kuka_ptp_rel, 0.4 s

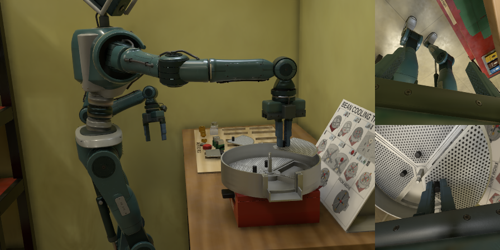R joints 74 73 -73 54 -96 89 -104, 434 -639 202, -1 -1 -100, 100 -9 0, 11. L joints -22 14 -12 135 22 -105 50, 227 156 37, 0 -24 -97, 44 -87 22, 110. Torso joints 485. Base. Camera -139 -1669 549, 27 93 -24, 96 -28 -5

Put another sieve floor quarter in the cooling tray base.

R: PTP_REL {A1 -0.58, A2 -0.27, A3 -0.14, A4 -0.89, A5 0.25, A6 -0.78, A7 -0.61}
R: GRIP(0.0)
L: PTP_REL {A1 -0.01, A2 -0.01, A3 -0.06, A4 0.04, A5 -0.07, A6 -0.01, A7 0.03}
